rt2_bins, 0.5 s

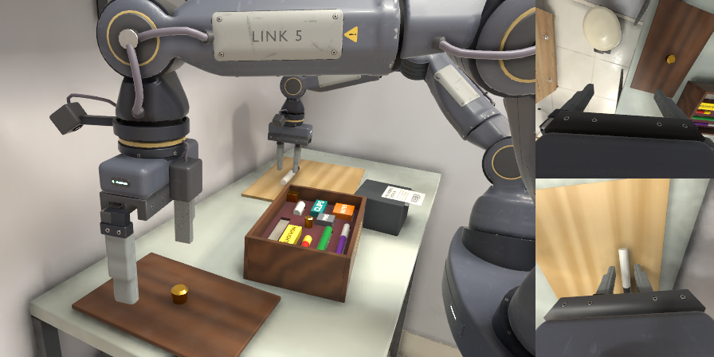R 571 -331 53, 0 1 -100, 100 -8 0, 33. L 562 378 177, 0 0 -100, 0 -100 0, 110. Base. Camera 361 716 416, 23 -91 -35, -96 -26 5

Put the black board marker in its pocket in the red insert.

0 128 128 109 128 129 128 215 128 128 128 128 128 128 0 128 128 128
